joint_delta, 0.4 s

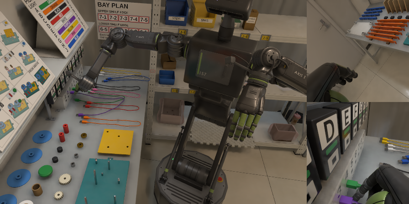R joints 73 84 -111 79 -128 84 1, 260 -732 47, 17 -53 -83, -93 -36 4, 0, tips 14 39 123, 16 56 125, 7 44 65, -10 41 59, -22 41 53. L joints 103 48 -70 115 76 -98 63, 460 178 372, 0 0 -100, -100 0 0, 96, tips 15 12 123, 21 -106 124, 4 -106 125, -13 -107 122, -28 -104 102. Torso joints 455. Base. Camera 1126 184 889, -73 -34 -60, -46 89 6

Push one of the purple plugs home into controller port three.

R505521506538487515509513t501489501i499510500m499499508r500499507l500499505 L500502501502501500500500 B500500500
